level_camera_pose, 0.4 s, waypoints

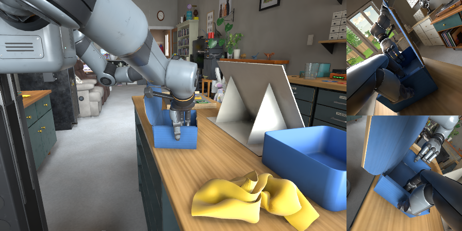R 12 245 649, 1 100 1, 4 -1 100, 9, tips 17 35 124, 25 60 125, 6 60 125, -14 59 121. L 15 238 855, -2 93 -36, 4 36 93, 6, tips 22 -25 125, 24 -49 120, 6 -45 74, -13 -40 67. Base. Camera 1096, 0 27 96, 100 1 0
R503561412501600501504499600009t500500500i500500500m500500500r500500500 L504560464498593464504536593006t500500500i500500500m500500500r500500500 B500500500

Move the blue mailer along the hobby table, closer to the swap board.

R502561413501600501505499600000t502518494i499490496m500494497r500497499 L504560464498593464504536593000t502487497i499508495m500501501
